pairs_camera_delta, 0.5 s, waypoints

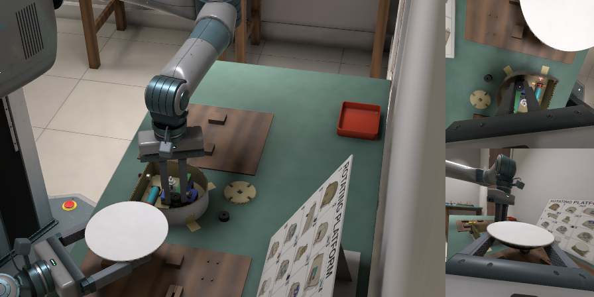R -183 170 1385, 82 -37 43, 57 51 -65, 114. L -101 101 1538, 2 78 63, -99 10 -9, 23. Base. Camera 1093, -2 -78 -63

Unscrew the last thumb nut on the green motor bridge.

R: position x=+0 y=+0 z=+0 rotation rx=+0.2 ry=+0.0 rz=+0.0 grip=-2 | L: position x=+0 y=+1 z=+1 rotation rx=-1.7 ry=-57.4 rz=-45.8 grip=-22 | base forward=+0 left=+0 turn_left=+0.0
